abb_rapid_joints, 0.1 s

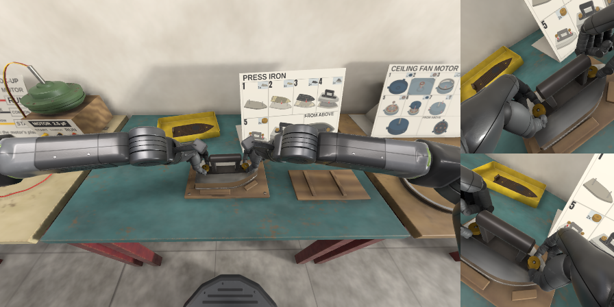R joints 98 43 -91 120 -123 62 -100, 490 -55 70, -6 29 -96, 98 18 -1, 8, tips 14 32 123, 16 66 125, 6 43 68, -10 40 60, -21 40 55. L joints 106 48 -101 123 58 -57 82, 482 83 70, -6 -27 -96, -99 17 1, 8, tips 15 -32 123, 15 -65 125, 7 -44 68, -10 -40 60, -21 -40 55. Torso joints 179. Base. Head 0 37. Camera 165 0 480, 68 0 -73, 0 -100 0
T_ROB_R: MoveAbsJ [97.7,43.3,-90.7,120.0,-123.3,62.3,-99.5], vmax, fine, tool0;
T_ROB_R: g_MoveTo 7.6;
T_ROB_R: Set_thumb [13.6,32.1,123.3];
T_ROB_R: Set_index [15.8,66.1,125.2];
T_ROB_R: Set_middle [6.5,43.4,67.8];
T_ROB_R: Set_ring [-10.0,39.8,60.3];
T_ROB_R: Set_little [-21.1,39.7,54.5];
T_ROB_L: MoveAbsJ [106.4,47.7,-100.8,122.9,58.4,-56.8,82.1], vmax, fine, tool0;
T_ROB_L: g_MoveTo 7.9;
T_ROB_L: Set_thumb [15.4,-31.6,123.3];
T_ROB_L: Set_index [15.4,-65.2,125.0];
T_ROB_L: Set_middle [6.6,-43.9,68.0];
T_ROB_L: Set_ring [-9.7,-40.0,60.1];
T_ROB_L: Set_little [-21.1,-39.9,54.6];
Set_torso [178.9];
Set_base [0.0,0.0,0.0];
Set_head [0.0,37.2];

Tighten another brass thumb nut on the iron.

T_ROB_R: MoveAbsJ [97.1,34.5,-90.5,122.8,-132.9,86.0,-67.1], vmax, fine, tool0;
T_ROB_R: g_MoveTo 0.0;
T_ROB_R: Set_thumb [17.5,43.4,120.5];
T_ROB_R: Set_index [17.4,52.6,121.2];
T_ROB_R: Set_middle [6.5,43.3,64.8];
T_ROB_R: Set_ring [-10.0,40.4,57.7];
T_ROB_R: Set_little [-20.9,39.8,53.2];
T_ROB_L: MoveAbsJ [106.9,49.6,-101.7,116.1,76.8,-44.6,49.5], vmax, fine, tool0;
T_ROB_L: g_MoveTo 0.0;
T_ROB_L: Set_thumb [16.2,-42.1,120.1];
T_ROB_L: Set_index [17.1,-52.7,121.1];
T_ROB_L: Set_middle [6.6,-43.9,65.4];
T_ROB_L: Set_ring [-9.7,-40.5,57.5];
T_ROB_L: Set_little [-20.9,-40.1,53.4];
Set_base [0.1,0.0,0.0];
